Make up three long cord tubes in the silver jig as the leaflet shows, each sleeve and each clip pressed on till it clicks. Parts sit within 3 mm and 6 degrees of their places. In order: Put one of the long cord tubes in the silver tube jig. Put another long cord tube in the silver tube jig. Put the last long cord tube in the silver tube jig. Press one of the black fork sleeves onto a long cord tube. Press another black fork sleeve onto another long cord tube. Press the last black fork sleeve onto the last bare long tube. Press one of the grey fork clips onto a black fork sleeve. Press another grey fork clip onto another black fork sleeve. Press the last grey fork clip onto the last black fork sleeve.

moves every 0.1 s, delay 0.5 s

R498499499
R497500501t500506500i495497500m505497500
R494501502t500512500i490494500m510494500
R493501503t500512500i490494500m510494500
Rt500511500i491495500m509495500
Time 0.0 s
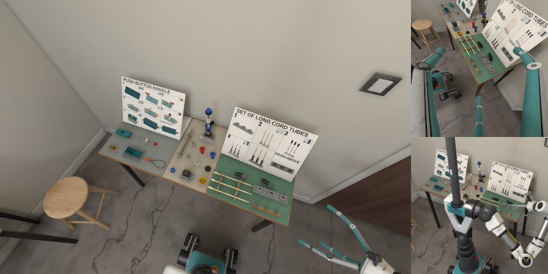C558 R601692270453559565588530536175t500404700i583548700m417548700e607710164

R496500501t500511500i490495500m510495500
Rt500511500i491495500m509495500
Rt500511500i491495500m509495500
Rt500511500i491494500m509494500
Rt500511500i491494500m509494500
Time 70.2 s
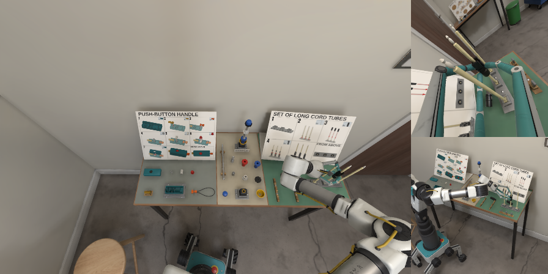C558 R658725336590543503462583459022t500485698i519510700m487508698e627652260

hold
hold
hold
R499500499t501505499i482489493m505501499
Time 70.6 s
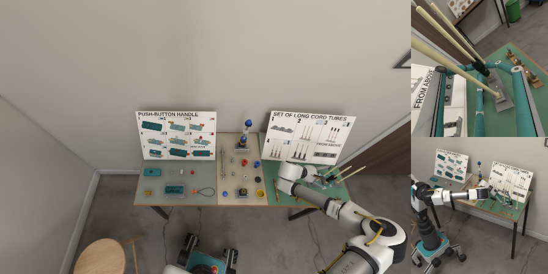C558 R658735336590543504462583459022t500485698i519510700m487508698e626659260

R499502499t501506499i481488493m506500499
R500503499t501506499
R499504499t501506498
R499504499t501506498i483488493m506501499
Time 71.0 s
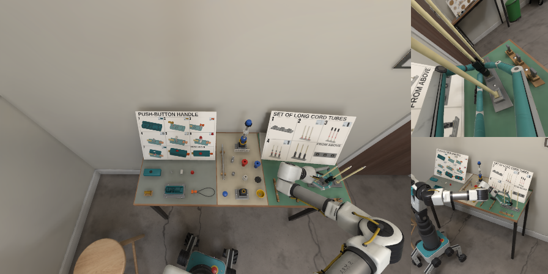C558 R658737336590543504462583459022t500485698i519510700m487508698e626660260

R499504499t501506498m506502499
R499504500t501508497i480487491m507502498
R499502500t501511497i478487491m509502498
R499498499t501513496m510501497
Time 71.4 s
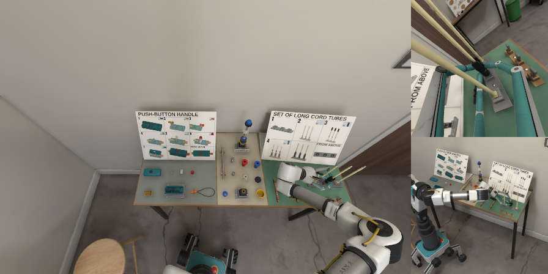C558 R659738336590543504462583459021t500484699i518510700m487507699e626661260

R500495499t501513496i479489492
R500491499t501512496
R499489499t501511496i480488492
R499490499t501506499i486490495m505502499
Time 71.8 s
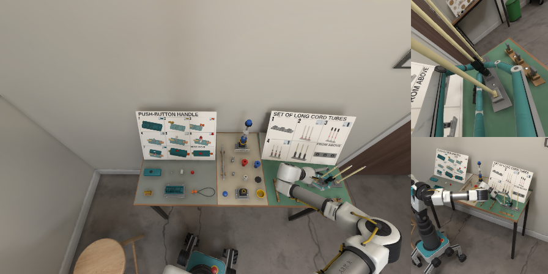C558 R659739336590543504462583459021t500483699i518508699m488506698e626662261

Rt501505499m506502499
Rt501505499i485489494
Ri482487493
hold
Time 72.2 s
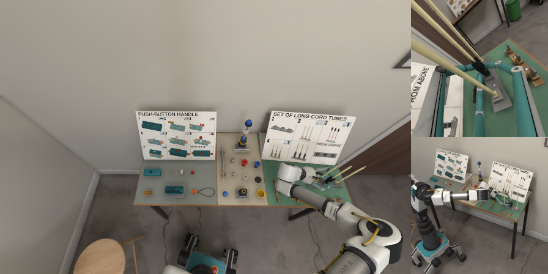C558 R659738336590544504462583459021t500485698i518510699m487508698e626661260

hold
R499502500i483488494
R499506499t501504499i487491495m504501499
R499506499t500502500i496497499m501500500
Rt500499500i501500500m499500500
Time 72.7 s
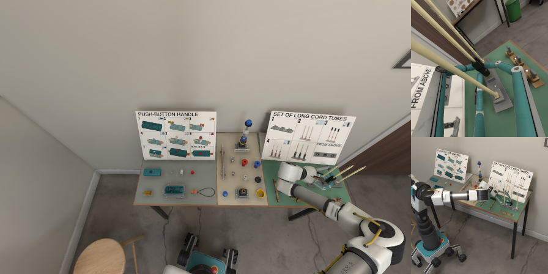C558 R659736335590544504462583459021t500485698i518510699m487508698e627660259

Rt500499500i501500500m499501500
Rt500498500i501500500m498502500
Rt500497500i501501500m498502500
Rt500493500i504503499m494504500
Rt500491500i506504499m491505500
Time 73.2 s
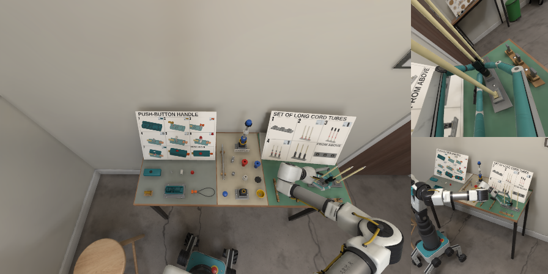C558 R659738335590544504462583459022t500484699i519511700m487508699e626661260

Ri504502500m492504501
Rt500496501i501500501
hold
Rt500499500
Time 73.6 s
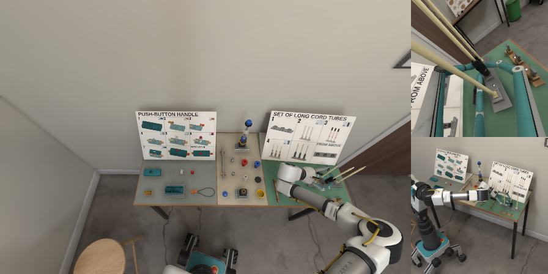C558 R659738335590543504462583459028t500481699i521512700m485510699e626661260

hold
hold
hold
R486498501
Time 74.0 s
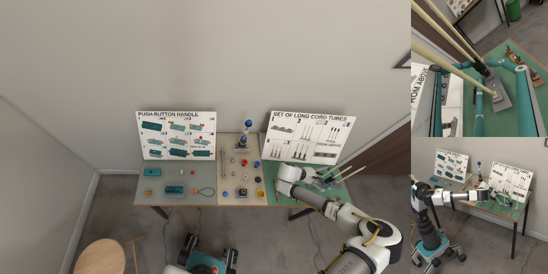C558 R659738335590544504462583459044t500472699i525514700m476514699e626661260

R473498503
R458499505e488503519
R449499506t500502500i498499499m501499500e484504524
R447498505501502501500t500504499i493496498m505497499e482504526
R450497505502505503500t500501500i499500500m501500500
R462497505504510507500
R474497505507514511500
